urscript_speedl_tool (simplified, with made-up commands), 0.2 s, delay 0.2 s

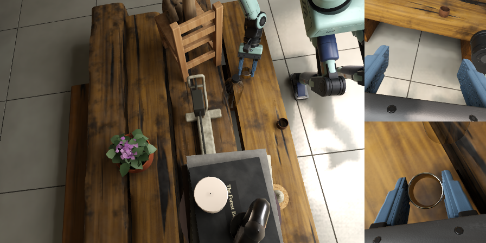R 158 1042 614, -13 79 -60, -98 0 22, 45. L 693 938 366, -90 42 -14, -15 0 99, 94. Camera 1100, -11 93 35, 99 12 0

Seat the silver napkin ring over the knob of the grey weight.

right: speedl(in_tool([0.149, -0.151, 0.104, -0.02, 0.01, 0.04]), a=5)
right: rq_move(160)
left: speedl(in_tool([0.000, 0.000, 0.000, 0.00, 0.00, 0.00]), a=5)
left: rq_move(0)
